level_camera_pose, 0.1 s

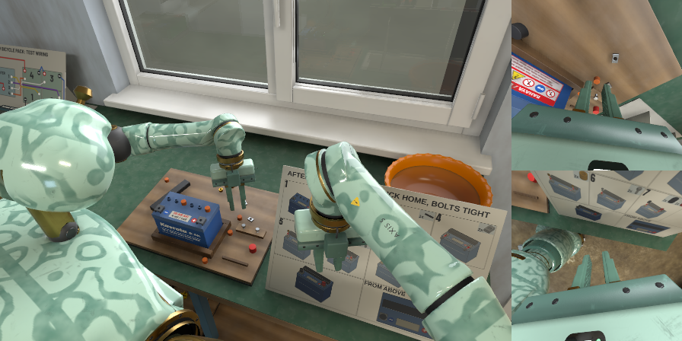R 86 544 368, 1 100 0, 100 -1 4, 21. L -104 710 676, 4 96 -27, 99 0 13, 20. Base. Camera 772, -5 66 75, 100 8 0
R521636342501600500600499504021 L474678419504596473599500513020 B500500500

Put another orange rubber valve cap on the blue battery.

L474679419
